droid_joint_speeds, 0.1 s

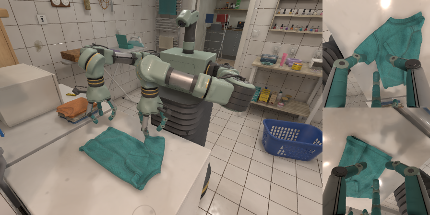R joints 103 27 -90 86 -120 120 18, 542 -136 963, 0 0 -100, -100 0 0, 50, tips 0 -33 147, 29 16 146, -29 16 146. L joints 100 24 -82 96 -124 125 46, 493 84 964, 1 0 -100, 96 29 1, 50, tips 0 33 147, 29 -17 147, -29 -17 147. Torso joints 258. Base. Camera 905 396 1368, -73 -46 -51, -55 83 2

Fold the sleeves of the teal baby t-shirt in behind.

[-0.06, 0.10, 0.04, 0.28, -0.01, -0.03, 0.19, 0.65, 0.000, 0.000, 0.000, 0.000, 0.000, 0.000, 0.000, 0.000, 0.000, -0.15, 0.06, 0.15, 0.37, -0.02, 0.00, 0.51, 0.65, 0.000, 0.000, 0.000, 0.000, 0.000, 0.000, 0.000, 0.000, 0.000, 0.000, 0.000, 0.000, 0.00]
